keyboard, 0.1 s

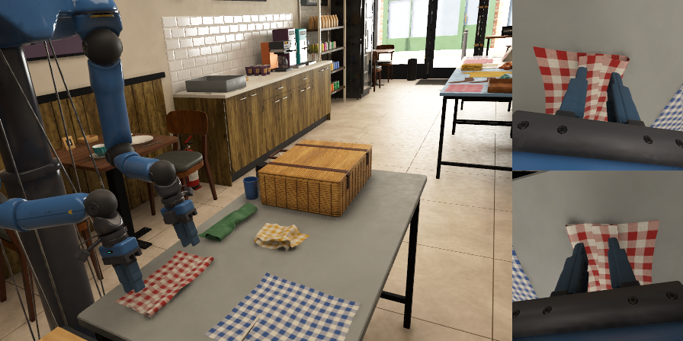R -354 591 831, 24 95 -19, -83 31 46, 28. L -243 591 1036, 26 95 -16, 83 -31 -46, 28. Base. Camera 1451, -3 34 94, 100 7 0

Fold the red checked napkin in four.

R> d4 r3 s2 i2 j3 x10 L> d4 r2 s3 i2 j3 x9
